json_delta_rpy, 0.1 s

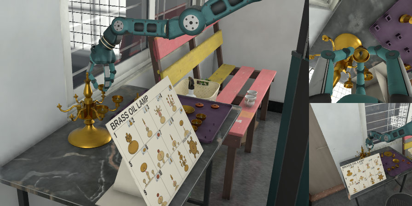R 591 -337 175, 3 4 -100, -91 42 -1, 36, tips 0 -25 152, 23 14 152, -23 13 152. Base. Camera 843 1062 718, -29 -87 -40, -95 30 3

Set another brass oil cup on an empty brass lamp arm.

{"arm": {"position": {"x": 0.2, "y": 0.1, "z": -2.3}, "grip": 0.14}}
